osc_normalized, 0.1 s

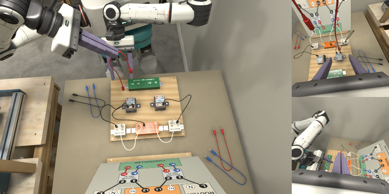R 409 -122 468, 21 68 -71, 96 -29 0, 2. L 357 -109 232, 53 -16 -84, -29 -96 0, 70. Base. Camera 780 -145 930, -38 13 -91, 36 93 -2

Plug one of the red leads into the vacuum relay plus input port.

[0.000, 0.000, 0.000, 0.000, 0.000, 0.000, 0.99, 0.063, -0.022, -0.010, 0.000, 0.000, 0.000, 0.47, 0.000, 0.000, 0.000]
